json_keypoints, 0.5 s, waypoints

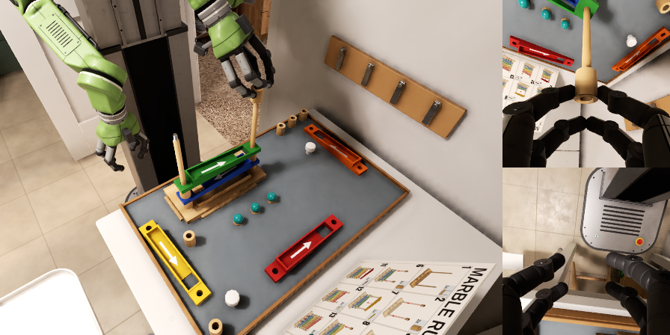R 133 -189 817, -9 -2 -100, -16 99 0, 44, tips 18 -30 147, 18 30 147, -18 30 147, -18 -30 147. L 347 73 1064, 54 32 -78, -49 87 1, 19, tips 18 17 146, 18 -18 146, -18 -6 142, -18 7 142. Base. Camera 751 -304 1446, -48 44 -76, 62 78 6
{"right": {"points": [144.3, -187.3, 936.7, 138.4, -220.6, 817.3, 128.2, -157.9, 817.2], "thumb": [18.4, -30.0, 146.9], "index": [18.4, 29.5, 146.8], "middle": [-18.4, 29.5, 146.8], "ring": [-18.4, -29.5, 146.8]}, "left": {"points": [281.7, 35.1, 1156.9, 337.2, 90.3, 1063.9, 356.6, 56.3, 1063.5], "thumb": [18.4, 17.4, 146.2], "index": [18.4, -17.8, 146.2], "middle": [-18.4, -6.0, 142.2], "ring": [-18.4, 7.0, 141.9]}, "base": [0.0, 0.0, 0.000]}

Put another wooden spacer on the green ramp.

{"right": {"points": [144.4, -187.2, 936.7, 138.4, -220.8, 817.3, 128.1, -157.4, 817.2], "thumb": [18.4, -30.4, 147.1], "index": [18.4, 29.9, 146.9], "middle": [-18.4, 29.9, 146.9], "ring": [-18.4, -29.9, 146.9]}, "left": {"points": [281.9, 35.0, 1075.8, 341.1, 83.8, 982.7, 353.2, 62.6, 982.5], "thumb": [18.4, 6.7, 142.3], "index": [18.4, -1.1, 140.1], "middle": [-18.4, -2.8, 140.6], "ring": [-18.4, 3.8, 140.4]}, "base": [0.1, 0.0, 0.000]}
